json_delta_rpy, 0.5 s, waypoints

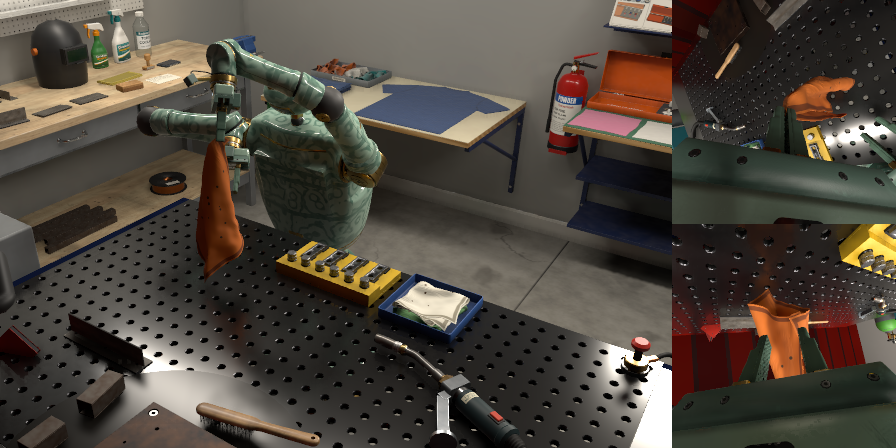R 482 5 201, 68 45 -58, -57 82 -4, 36. L 581 88 402, 48 28 -83, -55 -64 -53, 3. Base. Camera 1786 1235 1026, -74 -49 -47, -56 83 1

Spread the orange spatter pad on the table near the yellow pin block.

{"right": {"position": {"x": -1.3, "y": 11.0, "z": 3.1}, "rotation": {"roll": 0.4, "pitch": -0.2, "yaw": -2.2}}, "left": {"position": {"x": -0.1, "y": 1.5, "z": -0.2}, "rotation": {"roll": 0.0, "pitch": 0.2, "yaw": 1.8}, "grip": 0.00}, "base": {"forward": -0.1, "left": -0.3, "turn_left": 0.0}}
